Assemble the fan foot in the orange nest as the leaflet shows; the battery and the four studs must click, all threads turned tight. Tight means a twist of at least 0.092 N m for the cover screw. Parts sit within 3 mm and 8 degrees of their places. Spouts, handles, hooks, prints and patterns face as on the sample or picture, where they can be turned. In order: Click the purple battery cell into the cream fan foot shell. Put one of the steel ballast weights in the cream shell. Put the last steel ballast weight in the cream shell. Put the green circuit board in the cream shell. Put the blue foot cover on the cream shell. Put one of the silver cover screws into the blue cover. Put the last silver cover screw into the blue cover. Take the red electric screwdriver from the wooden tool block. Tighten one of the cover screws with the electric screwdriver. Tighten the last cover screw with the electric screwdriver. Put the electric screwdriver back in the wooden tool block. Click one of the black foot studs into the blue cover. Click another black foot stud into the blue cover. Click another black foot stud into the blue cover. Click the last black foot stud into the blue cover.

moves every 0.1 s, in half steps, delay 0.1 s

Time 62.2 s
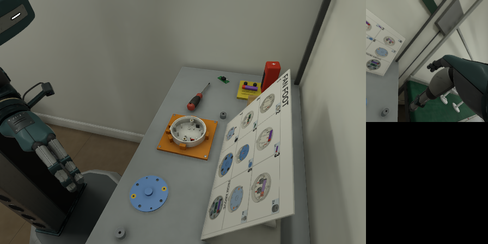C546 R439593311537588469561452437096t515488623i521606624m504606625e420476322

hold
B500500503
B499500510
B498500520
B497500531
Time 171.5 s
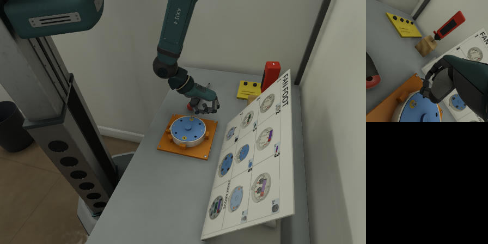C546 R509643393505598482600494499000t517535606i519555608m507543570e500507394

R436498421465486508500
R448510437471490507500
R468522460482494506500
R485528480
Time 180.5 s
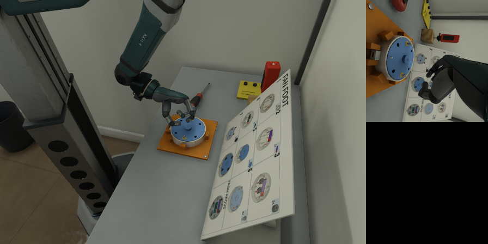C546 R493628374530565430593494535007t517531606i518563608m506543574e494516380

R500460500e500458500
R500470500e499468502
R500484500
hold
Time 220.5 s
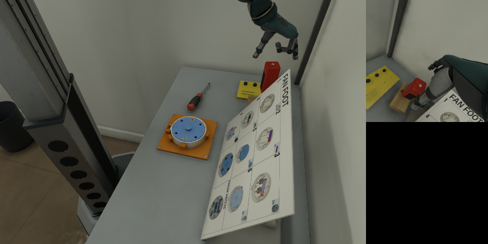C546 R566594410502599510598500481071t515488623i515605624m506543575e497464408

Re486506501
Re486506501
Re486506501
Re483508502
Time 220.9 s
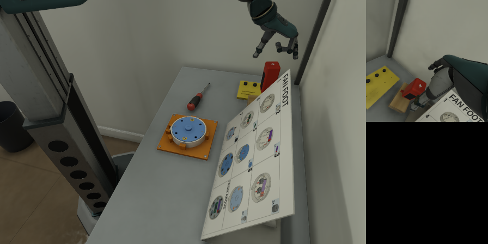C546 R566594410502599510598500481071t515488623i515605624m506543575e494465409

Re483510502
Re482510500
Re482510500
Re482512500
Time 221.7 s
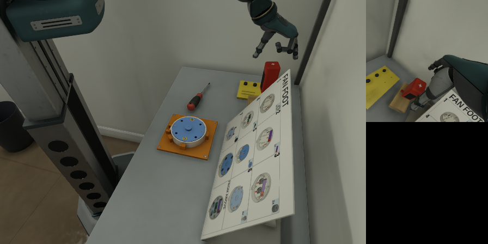C546 R566594410502599510598500481071t515488623i515605624m506543575e488469409

hold
hold
hold
hold
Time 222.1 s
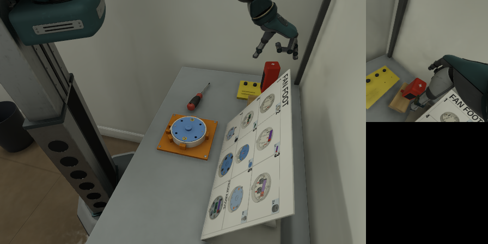C546 R566595410502599510598500481071t515488623i515605624m506543575e487469409

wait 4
R500484503t500507501i500486501
R499474507500498500500t500511501i500483498
R496500530497492500500t500514500i500485495
R493544556496484502500t500512496i500485483
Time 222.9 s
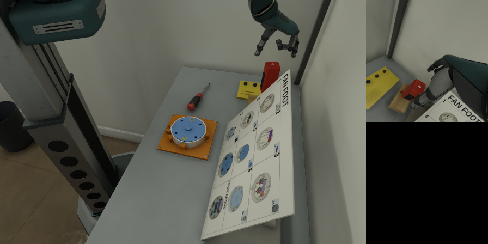C546 R566591411502599510598500482055t515496624i515590624m506543575e486468410

R493578572496480502500t500511490i501488485
R493594577494478501500t501513483i501490489
R489600579496478499500t501510486i501491497
R489600582496478499500t501512491i501489500
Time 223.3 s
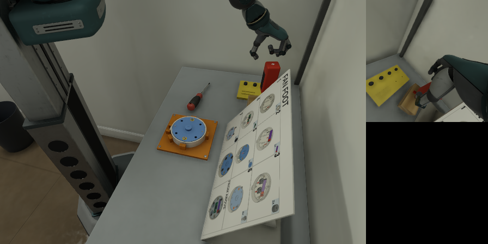C546 R564608425500600506600500497031t516513612i516575608m506543575e494480418

R489600582496478499500t501510497i501495500
R491602580496478499500t501512499i501495500
R491600580496478499500t499500499i500499499m500500499
R489598579496478499500t500499500i500498500m500501500
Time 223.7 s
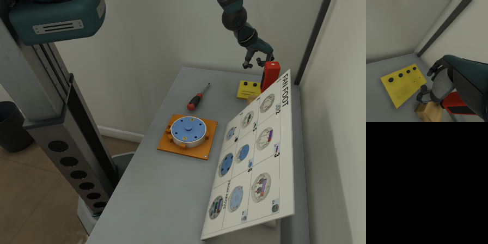C546 R563626439499600503599500511016t517524607i517568608m506543574e498493425

R490588569496482499500t500497500
R491576558498486499500t500500499i500497499m500500499
R495556540498490499500t500504500i500499500m501500500
R497538523498494499500
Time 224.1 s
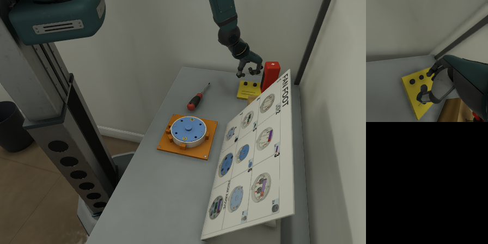C546 R561644453499600500597501524016t517523606i517566608m506544574e500511434

R498520512t501504501m500500501
Rt500500499i500499500
Rt500502499i500497499m500500498
Rt500500499i500499500m500501500
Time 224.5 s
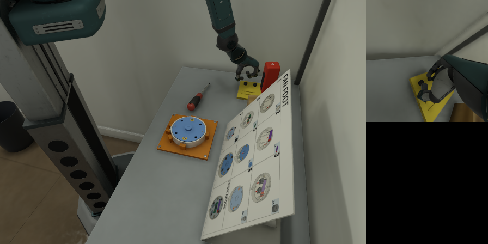C546 R560650456500600500596500527012t517527606i518564608m506543574e500516435

Rt500503500i500498499m500500499
Rt501501501i500502501m500500501
Rm500500501
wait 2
R501512498
R504526498
R503532500
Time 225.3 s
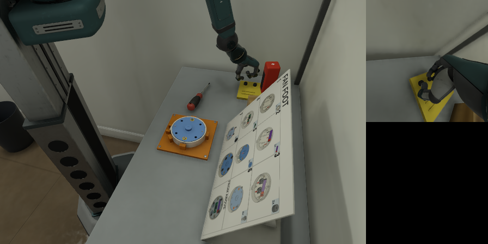C546 R560651456500600500596500526011t518529607i518565608m506544574e500519435

R501528498
R500516500
hold
R500500500
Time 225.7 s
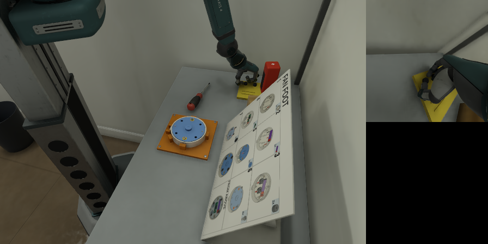C546 R561656456500600500596501526011t518529607i518565608m506544574e499523435

Rt499505500i500495500
hold
Ri501494500
Rt500502500i501494500
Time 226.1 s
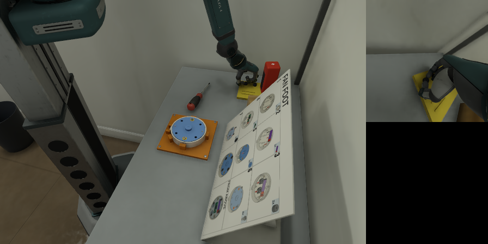C546 R561656456500600500596500526005t517533607i518562608m506544574e499523435

Rt500499499i500498499
Rt501504497i501494496m500500498
Rt502509495i502491494m500500497
Rt502511494i502490494m500500497
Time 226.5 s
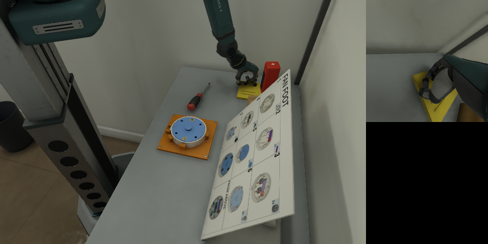C546 R561656456500600500596500526004t517532606i518559608m506544573e499523435

Rt501512494i502488494m500500497
Rt500508496i501491496m500500497
Rt500505498i501494497m500500497
Rm500500497
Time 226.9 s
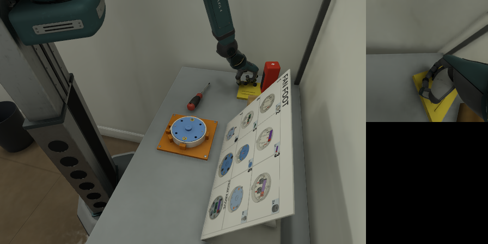C546 R561656456500600500596500526003t518533606i518559608m506544569e499523435

Rm500500497
R500498500m500500497
R498484499
R494468495m500500497
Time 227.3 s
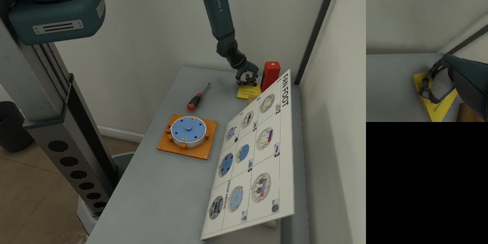C546 R561656456500600500596500526003t518533606i518559608m507544566e499522435

R475458474500504500500
R451458452500506500500
R429460432500510500500i501493496m500501499
R418462420500512500500t501507497i502492496
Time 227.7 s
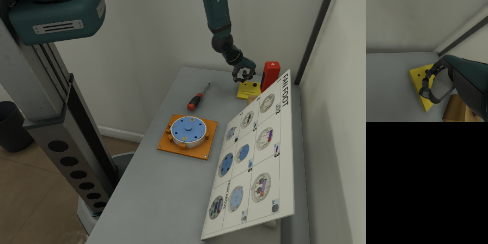C546 R552646447500600500597500522003t518533606i518559608m507544563e500509432

R412466415500514500500t501508496i502491495
R412470412500516500500t501509495i502490494
R413474410500518500500t501511495i502489494
R412480409499520502500t501512494i502488493
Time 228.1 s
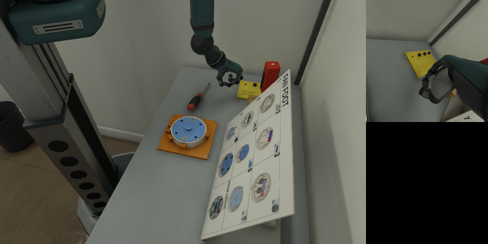C546 R534639430501600500599499511004t518533606i518559608m507545563e500499422

R409486409500522503500
R410490408499524502500
R410496408499526502500
R409504407499528502500
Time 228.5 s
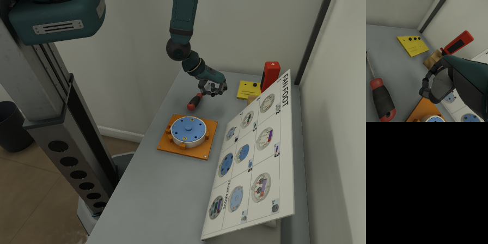C546 R518637414501600500600499497004t518533606i518559608m507545563e500497413

R409510407500530500500
R410512408500532500500
R413514413500534500500
R420518418499534502500
